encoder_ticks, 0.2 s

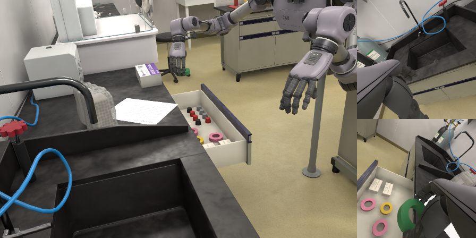R joints 3 59 117 79 -73 -26, 448 -383 916, -1 0 -100, 64 77 -1, 64, tips 15 6 124, 24 86 126, 5 85 125, -14 80 122, -35 80 110. L joints 42 28 99 29 -103 4, 592 425 1050, 0 0 -100, -100 0 0, 96, tips 15 12 123, 26 -105 124, 5 -106 125, -16 -106 122, -40 -102 103. Torso joints 408. Base. Camera 1301 954 1437, -46 -77 -44, -83 55 -9
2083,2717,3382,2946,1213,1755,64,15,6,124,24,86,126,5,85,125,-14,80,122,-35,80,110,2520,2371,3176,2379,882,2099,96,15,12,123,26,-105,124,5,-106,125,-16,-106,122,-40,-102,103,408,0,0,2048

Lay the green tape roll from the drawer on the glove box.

2039,2787,3361,2945,1315,1824,49,16,20,124,23,78,125,5,78,124,-14,80,122,-35,80,110,2521,2370,3175,2378,881,2098,96,15,12,123,26,-105,124,5,-106,125,-16,-106,122,-40,-102,103,408,0,0,2048
